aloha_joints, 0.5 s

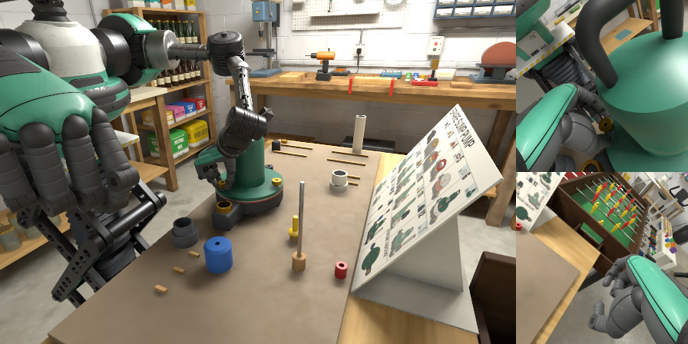R joints 86 73 -62 100 78 -75 22, 536 -360 1124, 0 1 -100, 100 7 0, 14, tips 18 26 107, 17 68 108, 7 43 74, -10 41 66, -22 39 60. L joints 94 13 -110 75 122 -104 -128, 391 71 914, -6 17 -98, 98 -17 -9, 19, tips 15 -27 125, 24 -62 126, 6 -61 126, -10 -40 66, -22 -39 59. Torso joints 290. Base. Camera 753 -484 1254, -38 82 -43, 91 41 -3
[1.648, 0.231, -1.921, 1.304, 2.132, -1.824, -2.231, 0.20, 0.015, -0.027, 0.125, 0.024, -0.062, 0.126, 0.006, -0.061, 0.126, -0.010, -0.040, 0.066, -0.022, -0.039, 0.059, 1.501, 1.279, -1.085, 1.744, 1.357, -1.312, 0.379, 0.15, 0.018, 0.026, 0.107, 0.017, 0.068, 0.108, 0.007, 0.043, 0.074, -0.010, 0.041, 0.066, -0.022, 0.039, 0.060, 0.290, 0.000, 0.000, 0.000]

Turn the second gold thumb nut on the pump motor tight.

[1.667, 0.185, -1.940, 1.369, 2.006, -1.883, -2.429, 0.01, 0.018, -0.054, 0.116, 0.022, -0.049, 0.121, 0.005, -0.050, 0.120, -0.010, -0.040, 0.062, -0.021, -0.039, 0.056, 1.500, 1.280, -1.086, 1.747, 1.356, -1.312, 0.380, 0.15, 0.018, 0.026, 0.107, 0.018, 0.067, 0.108, 0.007, 0.043, 0.074, -0.010, 0.040, 0.066, -0.022, 0.039, 0.060, 0.290, 0.000, 0.000, 0.000]
